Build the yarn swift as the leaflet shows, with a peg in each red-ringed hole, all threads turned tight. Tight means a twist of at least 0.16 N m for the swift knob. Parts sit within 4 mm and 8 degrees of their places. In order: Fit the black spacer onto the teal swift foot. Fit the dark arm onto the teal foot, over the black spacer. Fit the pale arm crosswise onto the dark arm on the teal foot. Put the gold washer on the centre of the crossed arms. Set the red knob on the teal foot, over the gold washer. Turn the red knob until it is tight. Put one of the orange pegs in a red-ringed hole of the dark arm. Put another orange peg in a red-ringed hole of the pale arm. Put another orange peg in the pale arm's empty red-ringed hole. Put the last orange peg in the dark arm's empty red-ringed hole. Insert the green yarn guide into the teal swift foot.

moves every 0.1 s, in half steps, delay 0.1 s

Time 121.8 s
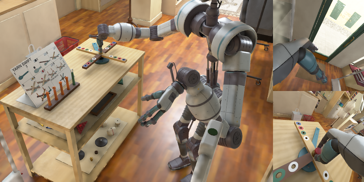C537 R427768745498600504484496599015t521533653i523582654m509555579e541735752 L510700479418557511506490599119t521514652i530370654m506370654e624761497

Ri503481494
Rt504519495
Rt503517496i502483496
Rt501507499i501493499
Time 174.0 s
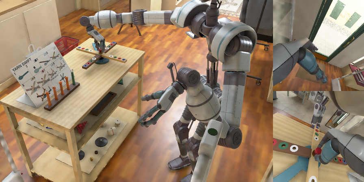C537 R427769745504600497574495433014t521533653i523583654m509554587e509700748 L511700479418557511507489599119t521514652i530370654m506370654e623761497

R501500502499582503500
R501500502499586503500m500500496e577454578
R501500502499586503500
R501500502496586501500m500500497e577410573
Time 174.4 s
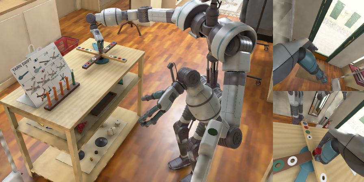C537 R427769745502600497524496403014t521533653i523583654m509554582e524692763 L511700479418557511507490599119t521514652i530370654m506370654e624761497

R501500502496582501500m500501498
R500500500499568503500
R500500500499548503500
R500500500499526503500
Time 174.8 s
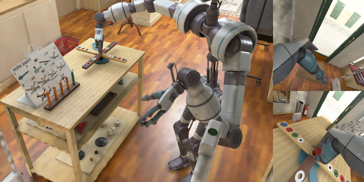C537 R427769745500600496476496403015t521533653i523583654m509555580e533678771 L511700479418557511507489599119t521514652i530370654m506370654e624761497

hold
hold
Rt505524493m500501499
Rt503516496i502484496
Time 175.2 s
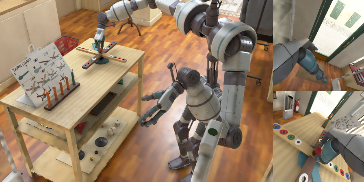C537 R427769745499600496466496406015t520533653i523583654m509555579e535673773 L511700479418557511507490599119t521514652i530370654m506370654e623761497

R500500500498498501500t500504499i500496499m500499500
R500500500498494501500t499500500i500501500m500499501
R498500501500488500500t500499500
R498500501500476500500
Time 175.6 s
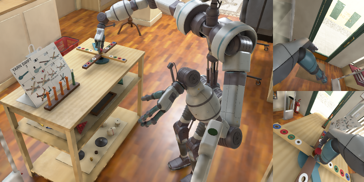C537 R427769745499600495468495405017t521532653i523585655m509555579e535674772 L511700479418557511507490599119t521514652i530370654m506370654e623761497

R500502500500456500500t500499500i500500499
R500502500501440497500t499497500i499503500
R499502498501428497500t499496500
R497502499501424497500i500503500
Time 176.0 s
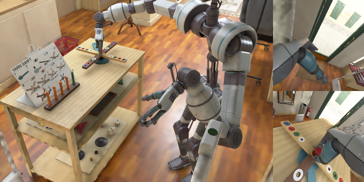C537 R427769745500600495500495400021t520530653i522587654m509555580e527689766 L511700479418557511506490599119t521514652i530370654m506370654e624761497

R499502498501422497500t500498500i500501500m500499505
R499500496503422497500t501499500m500500507
R499500496504422499500i500501500m500500508
R499498496504426499500m500500507
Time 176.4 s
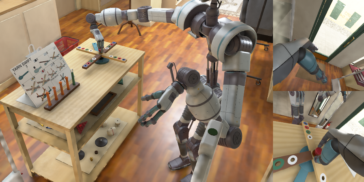C537 R427769745502600495552495415024t521527653i522588654m509554585e513699752 L511700479419557511506490599119t521514652i530370654m506370654e623761497

R499500498504436499500m500500506
R500500500504452499500e470490473
R503500501501474497500
hold
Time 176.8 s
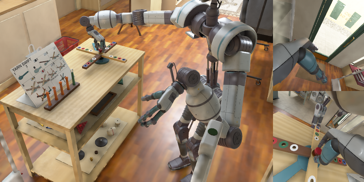C537 R427769745503600497581496442024t521527653i522589654m509554592e507698746 L511700479418557511506490599119t521514652i530370654m506370654e624761497

hold
hold
Rt501502500i500499500
Rt500504500i500496500
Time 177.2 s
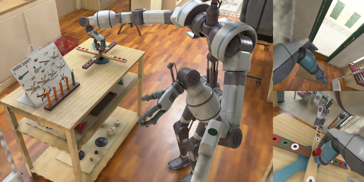C537 R427769745504600497582495443024t521527653i522589654m509554592e507698746 L511700479418557511506490599119t521514652i530370654m506370654e624761497

Ri500492500
Rt500503500i500497500
Rt500498500i500497500
Rt501504499i501496499
Rt501514497i502486497m500500497
Rt502524494i503478493m500499496
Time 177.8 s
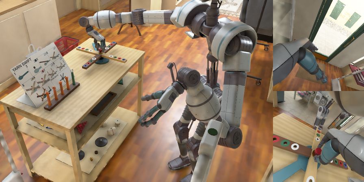C537 R427769745504600497582495443017t521531653i523583654m509554592e507698746 L511700479418557511506490599119t521514652i530370654m506370654e624761497

R498500501501506502500t502523494i504477493
R498500501501520502500t502524494i504477493m500500496
R500500500500540500500m500500496
R500500500500564500500m500500496
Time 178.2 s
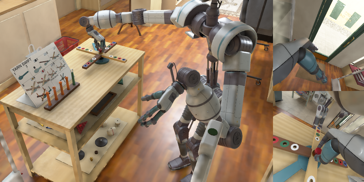C537 R427769745503600497576496436014t520533653i524582654m509554587e509698748 L511700479418557511507489599119t521514652i530370654m506370654e624761497

R501502502500580500500m500500496
R501500502499588503500e574468577
R501500502499590503500m500500496
R501500502497590503500
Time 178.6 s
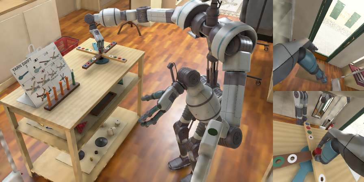C537 R427769745502600497538496408014t520533653i524582654m509554583e518696757 L511700479418557511507489599119t521514652i530370654m506370654e624761497

R499500503496586501500
R501500502496570501500t505523493m500502498
R500500500497548503500
R498500501499526503500
